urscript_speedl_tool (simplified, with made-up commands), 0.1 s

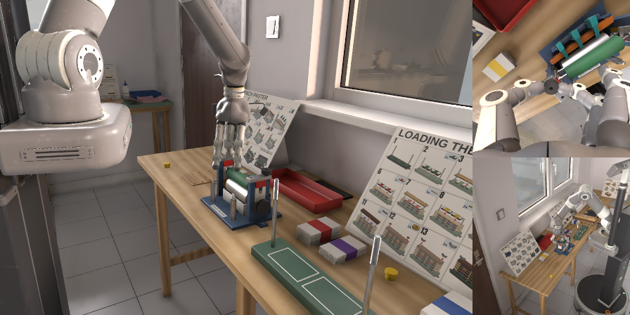R -5 324 986, 0 100 0, -17 0 -99, 21, tips 0 -23 158, 30 95 175, 0 21 159, -30 103 173. Base. Camera 463, 0 32 95, 100 -2 0

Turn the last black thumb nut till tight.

speedl(in_tool([0.000, 0.000, 0.000, 0.00, 0.03, 1.67]), a=5)
rq_move(246)
set_thumb([0.000, 0.000, 0.000])
set_index([0.000, 0.000, 0.000])
set_middle([0.000, 0.019, 0.015])
set_ring([0.000, -0.005, 0.015])
set_base([0.000, 0.000, 0.00])
